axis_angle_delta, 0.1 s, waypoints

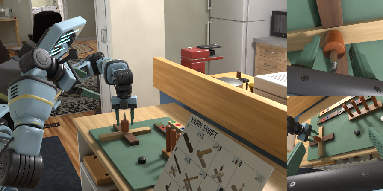R 397 -198 366, 60 63 -50, 48 -78 -41, 110. L 455 231 77, -1 0 -100, 100 6 -1, 52. Base. Camera 664 -1414 682, -7 96 -28, 100 6 -3

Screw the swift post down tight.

right position: 0.0 0.0 0.0
left position: -0.1 0.0 -0.1; rotation: -0.08 -0.09 0.99 0.5
base: 0.0 0.0 0.0
